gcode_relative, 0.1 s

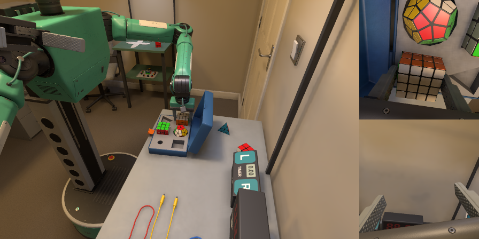R 439 -441 582, 100 -6 -7, -3 -93 36, 110. L 504 103 54, -2 13 -99, -100 -8 1, 67. Base. Camera 680 -664 660, -19 77 -61, 97 23 -1

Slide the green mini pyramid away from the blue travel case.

T2 G91 G1 X0.4 Y0.1 Z7.1
